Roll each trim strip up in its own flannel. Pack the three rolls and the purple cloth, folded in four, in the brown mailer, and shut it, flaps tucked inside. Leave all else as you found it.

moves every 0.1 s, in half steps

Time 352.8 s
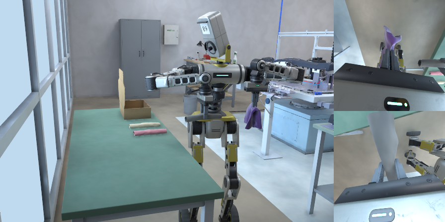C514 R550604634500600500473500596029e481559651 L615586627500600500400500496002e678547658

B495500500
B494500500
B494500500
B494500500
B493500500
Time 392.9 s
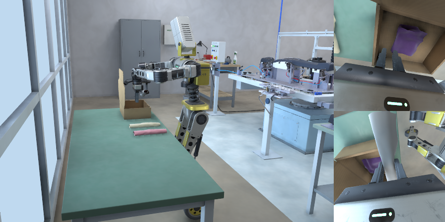C514 R455608829508595470597500526029e466566916 L446613772499600501474498597018e489558713

L513482494497500499500
hold
hold
hold
R500500506 L496514506502500499510
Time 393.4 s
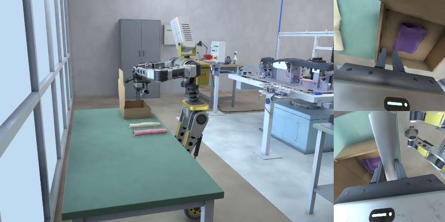C514 R455608829508595470597500526029e466566916 L448611771499600500474499597018e490557712

R503500514 L491530510
R503498522502500499500 L486544515502500499500
R502498529 L483554518504502501500
R500498532 L483558518504502501500
R502500531503500501500 L485556518504502501500
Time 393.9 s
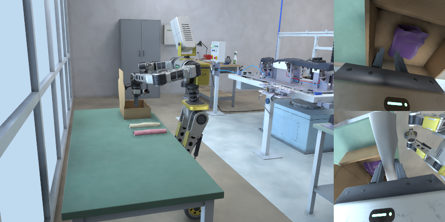C514 R455608836508595471597500526029e471564920 L444624776500600504475497597028e488563716

R502500531 L488550515
R502498531502500499500 L489546512503502501500
R502498531502500499500 L489544512
R502498531504500501500 L491542511e494514515
R502498531 L494536506
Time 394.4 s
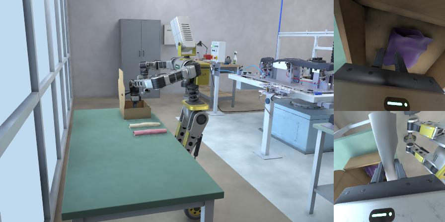C514 R456608845507596474597500526029e476562926 L441636779500600505476495597028e486569720

R502498531 L497530503
R503500533502500499500 L499522503
R502498531 L498516501
R502498525 L500510500
R501500516503500501500 L500506500
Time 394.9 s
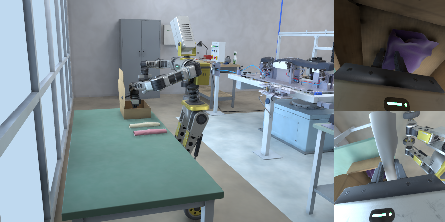C514 R457608852507596474597500526029e483560931 L441641779500600505476495597028e486572722

R501500508
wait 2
L500500500
L500504500
L500508500
L500510500
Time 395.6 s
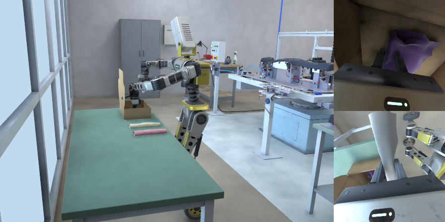C514 R457608853507597475597500526029e484560932 L441642779499600505476495597028e486573722

L500512500
hold
hold
R498500501
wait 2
R498500501 L500510500500500500493
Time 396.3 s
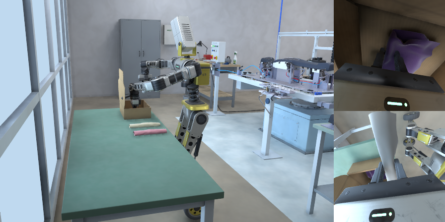C514 R457607853507597475597500526029e484560932 L441642779499600505476495597028e486573722

hold
L501508497497500499493
hold
L502510495499498498494
hold
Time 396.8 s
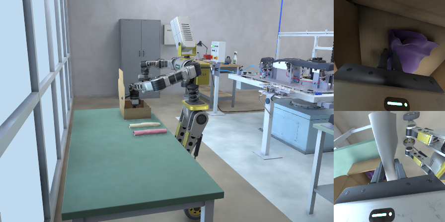C514 R457607853507597475597500526029e484560932 L440642780499600506476494597011e486573722

L503510497497500499496
L503512497
L502512499499500498497
hold
hold
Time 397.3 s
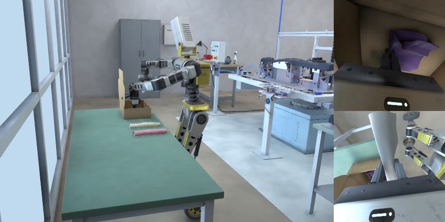C514 R457607853507597475597500526029e484560932 L440642779499600506476494597004e486573722

L502510499
L502510499500500500497
hold
hold
hold
hold
L502512499499500498504
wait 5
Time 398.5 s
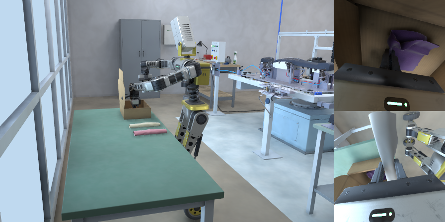C514 R457607853507597475597500526029e484560932 L440642779499600506476494597004e486573722

L500498500
L502494499
L502482499498500501500
L501466497
L501456496
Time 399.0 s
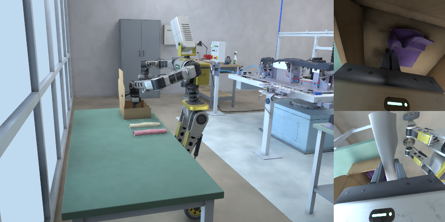C514 R457607853507597475597500526029e484560932 L441636779499600505476495597003e486571721

L501454496
L501452497497500499500
L502448495495498498500
L502442495495498498500
L504442492
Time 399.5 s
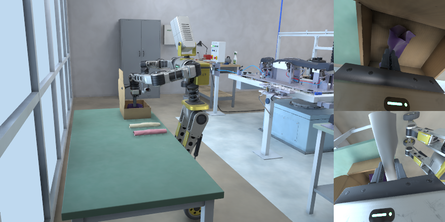C514 R457607853507597475597500526029e484560932 L441622778500600502475498597003e485564720

L503442490496500499500e498464494
L504444488496498499500
L506446485
L506446479499500498500
L509446471
